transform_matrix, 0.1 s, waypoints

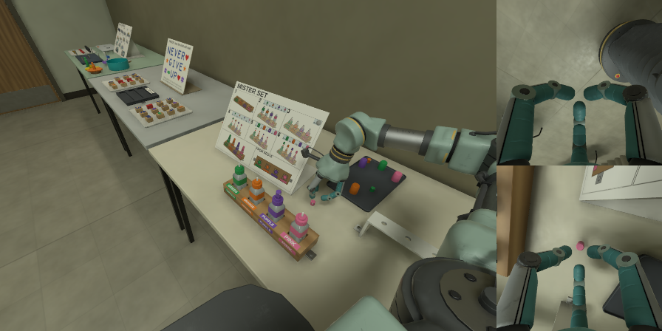R 391 -487 56, 11 16 -98, -3 -99 -16, 26, tips 0 -21 146, 18 11 146, -19 11 147. L 398 286 206, 0 1 -100, -19 -98 -1, 15, tips 0 16 132, 14 -8 132, -14 -8 132. Base. Camera 97 -45 572, 66 -40 -64, -52 -86 0
right matrix: 0.994 -0.031 0.105 0.391 -0.048 -0.986 0.160 -0.487 0.099 -0.164 -0.981 0.056; gripper: 0.026; thumb: 0.000 -0.021 0.146; index: 0.018 0.011 0.146; middle: -0.019 0.011 0.147
left matrix: 0.982 -0.187 -0.001 0.398 -0.187 -0.982 0.005 0.286 -0.002 -0.005 -1.000 0.206; gripper: 0.015; thumb: 0.000 0.016 0.132; index: 0.014 -0.008 0.132; middle: -0.014 -0.008 0.132
base: 0.000 0.000 0.000

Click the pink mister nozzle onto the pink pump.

right matrix: 0.998 0.065 0.001 0.394 0.065 -0.998 0.011 -0.484 0.001 -0.010 -1.000 0.055
left matrix: 0.982 -0.187 0.000 0.398 -0.187 -0.982 0.004 0.287 -0.001 -0.004 -1.000 0.206; thumb: 0.000 0.015 0.132; index: 0.014 -0.007 0.133; middle: -0.014 -0.008 0.133
base: 0.000 0.000 0.001
